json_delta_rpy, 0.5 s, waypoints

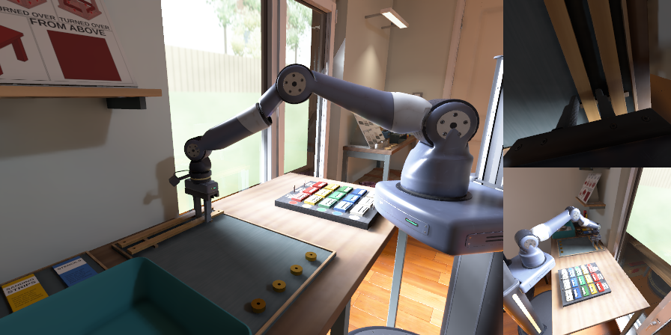R 657 -229 30, 0 0 -100, 69 -73 0, 34. Base. Camera 603 598 395, -12 -96 -24, -99 13 -1

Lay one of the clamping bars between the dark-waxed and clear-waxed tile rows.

{"arm": {"position": {"x": 0.4, "y": -0.4, "z": 0.2}, "rotation": {"roll": 0.0, "pitch": -0.1, "yaw": 0.0}, "grip": 0.13}, "base": {"forward": 0.4, "left": 0.1, "turn_left": 0.1}}
